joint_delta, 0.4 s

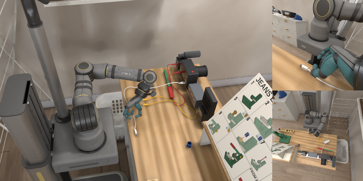R joints -96 86 -89 115 45 111 162, 271 75 66, 2 -54 -84, -100 -5 0, 11, tips 14 22 90, 14 56 91, 5 37 62. Torso joints 542. Base. Camera 155 -694 1030, 12 70 -70, 99 -17 0

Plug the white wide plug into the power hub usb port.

R510523538522533449487501t500500500i500500500m499500499
